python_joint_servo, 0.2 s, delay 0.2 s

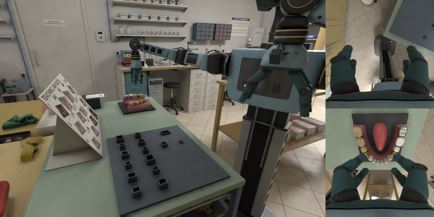R joints 90 108 -74 75 -94 105 -102, 246 -690 181, 0 0 -100, -35 -94 0, 55, tips 19 -36 131, 19 36 131, -19 36 131, -19 -35 131. L joints 98 33 -65 106 -75 116 -13, 398 105 280, 0 0 -100, 0 -100 0, 112, tips 19 66 131, 19 -66 131, -19 -66 131, -19 66 131. Torso joints 709. Base. Camera 868 197 418, -64 -67 -37, -72 69 0
right.servo_j([1.569, 1.880, -1.296, 1.317, -1.643, 1.834, -1.782])
right.gripper.move(0.055)
right.move_thumb(0.019, -0.036, 0.131)
right.move_index(0.019, 0.036, 0.131)
right.move_middle(-0.019, 0.036, 0.131)
right.move_ring(-0.019, -0.035, 0.131)
left.servo_j([1.710, 0.583, -1.143, 1.843, -1.301, 2.017, -0.224])
left.gripper.move(0.112)
left.move_thumb(0.019, 0.066, 0.131)
left.move_index(0.019, -0.066, 0.131)
left.move_middle(-0.019, -0.066, 0.131)
left.move_ring(-0.019, 0.066, 0.131)
torso.move(0.709)
base.move(0.000, 0.000, 0.000)

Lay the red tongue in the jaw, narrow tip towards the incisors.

finish()
